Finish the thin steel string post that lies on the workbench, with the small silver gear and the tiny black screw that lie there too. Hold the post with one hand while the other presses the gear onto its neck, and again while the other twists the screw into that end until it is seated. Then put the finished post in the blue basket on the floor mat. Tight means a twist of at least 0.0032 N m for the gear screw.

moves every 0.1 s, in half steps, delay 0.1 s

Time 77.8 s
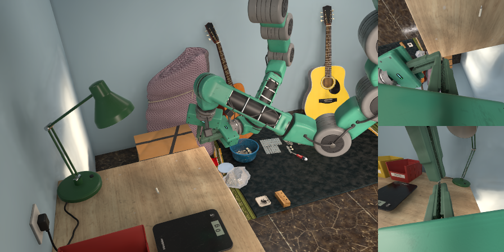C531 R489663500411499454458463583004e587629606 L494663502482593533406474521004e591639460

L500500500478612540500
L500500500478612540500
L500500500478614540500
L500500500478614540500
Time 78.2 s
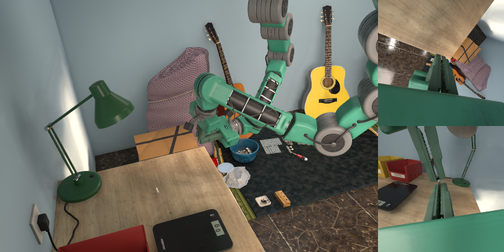C531 R489664500411499454458463583004e587629606 L494663502482593533457462582004e591638460

L500500500478612540500
L500500500478612540500
L500500500478612540500
L500500500478612540500
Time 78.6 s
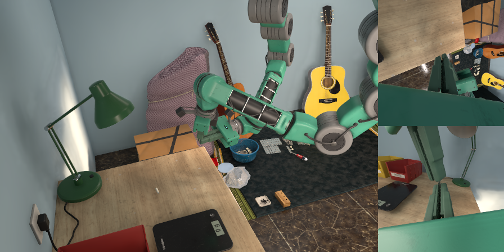C531 R489664500411499454458462583004e587629606 L494663502482593533536475590004e591638460

L500500500480612540500
L500500500478614540500
L500500500478612540500
L498500500478612540500
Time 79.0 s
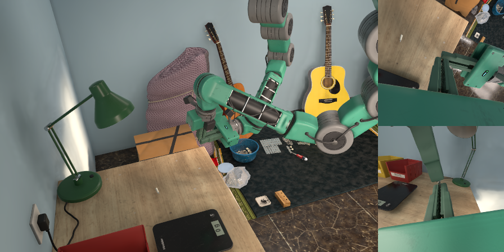C531 R489664500411499454458462582004e587629606 L494663502482593533592504539004e591637460

L500502500478612540500
L500500500478614540500
L500500500478614540500
L500500500480606536510
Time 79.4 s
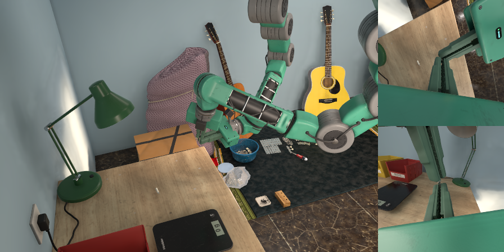C531 R489664500411499454458462582004e587629606 L494663502482593533588530464004e592636460

L500502500487570525504
L500500500495522510500
L500500500507464487500
L500500500515418471500
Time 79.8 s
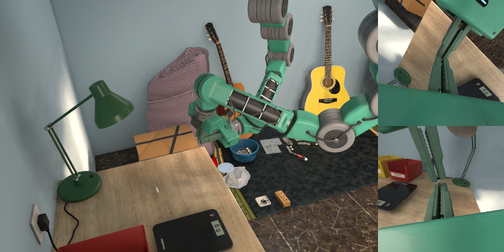C531 R489664500411499454458462582004e587629606 L494663502481593533564537433006e592635460

L498500500520394462500
L500500500522388460500
L500500500522388460500
L500500500522388460500
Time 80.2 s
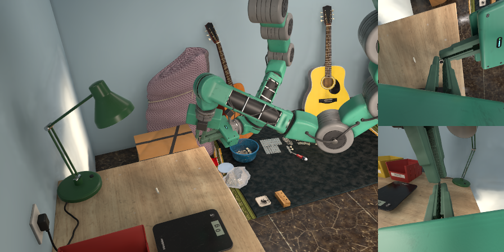C531 R489664500411499454458462582004e587629606 L494663502482593533598520497010e592636460

L500498500522388460500
L500502500522386460500
L500500500522386460500
L500500500522388460500
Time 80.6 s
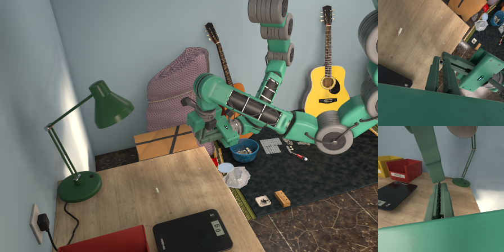C531 R489664500411499454458463583004e587629606 L494663502482593533573490567010e591637460

L500500500522388460500
L500500500522386460500
L500500500522386460500
L500500500522388460500
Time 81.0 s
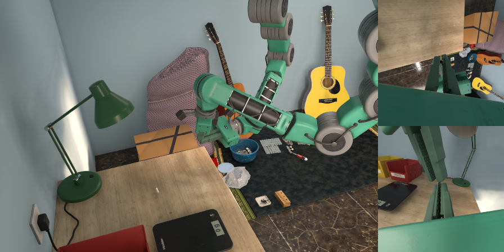C531 R489664500411499454458462583004e587629606 L494663502481592533501467594010e591638460

L500500500522388460500
L500500500523386458500
L500500500523388458500
L500500500522388460500
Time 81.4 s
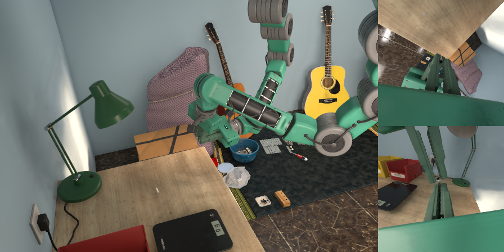C531 R489664500411499454458462583004e587629606 L494663502482593533429464560010e591639460

L500500500522388460500
L500500500522388460500
L500500500522388460500
L500500500520388460500
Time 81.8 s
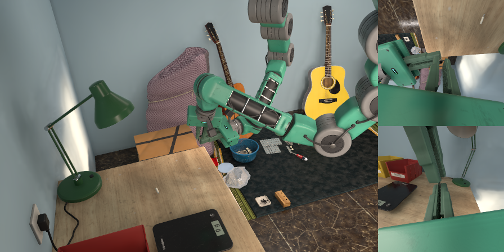C531 R489664500411499454458462583004e587629606 L494663502482593533402485487010e591639460

L500500500522388460500
L500500500522386460500
L500500500522386460500
L500500500523388458500
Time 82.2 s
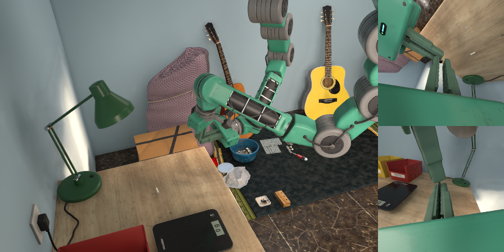C531 R489664500411499454458462583004e587629606 L494663502481593533439515422010e590640460

L500500500522388460500
L500500500520394462500
L500500500515430475500
L500500500507470491500
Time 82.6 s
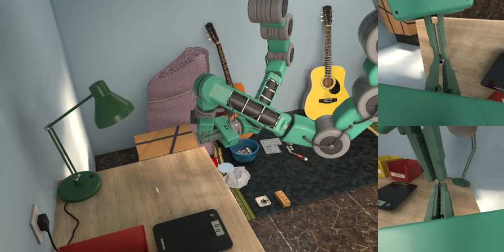C531 R489664500411499454458462583004e587629606 L494663502482593533512535407010e590641460

L500500500
hold
hold
L498500500500500500490
hold
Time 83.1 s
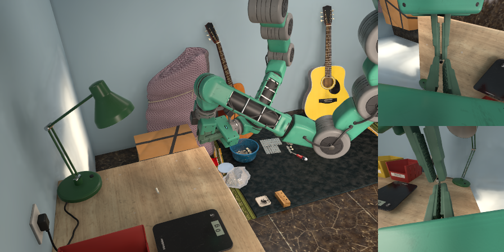C531 R489664500411499454458462583004e587629606 L494663502481593533518536408010e590641460

L500500500
hold
hold
hold
hold
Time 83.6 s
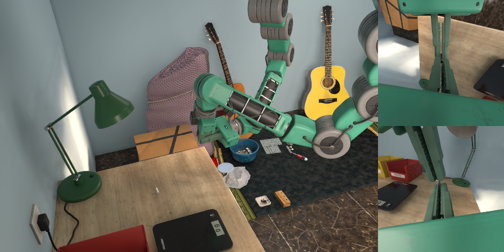C531 R489664500411499454458463583004e587629606 L494663502481593533518536409005e590641460

hold
L500500500495524508500
L500500500488564523500
L500500500480598534500
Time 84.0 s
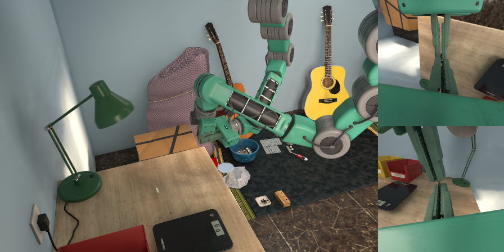C531 R489664500411499454458463583004e587629606 L494663502482593533513536407005e590641460

L500500500478610540500
L500500500478612540500
L500500500478612540500
L500500500478612540500
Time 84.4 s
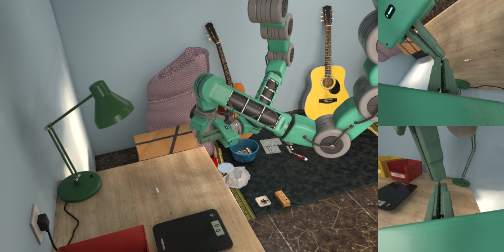C531 R489664500411499454458463583004e587629606 L494663502482593533443517420005e590640460

L500500500478614540500
L500500500478612540500
L500500498478612540500
L500500500478612540500
